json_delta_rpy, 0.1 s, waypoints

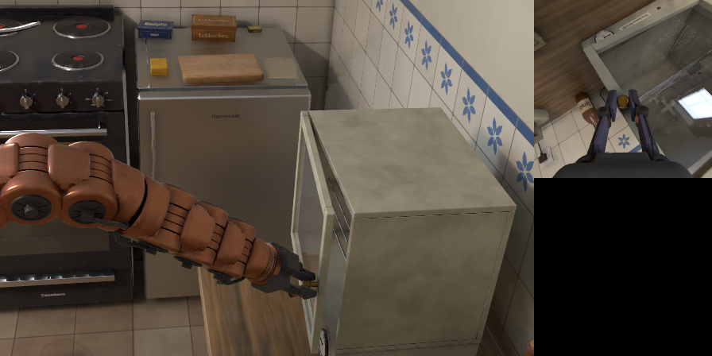R 638 -392 242, 71 -24 -66, 66 55 51, 19. Camera -288 -924 1110, 71 48 -52, 59 -81 5

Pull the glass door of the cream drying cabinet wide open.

{"arm": {"position": {"x": -35.1, "y": 57.4, "z": -0.1}, "rotation": {"roll": 1.5, "pitch": -0.5, "yaw": -9.8}, "grip": 0.00}}
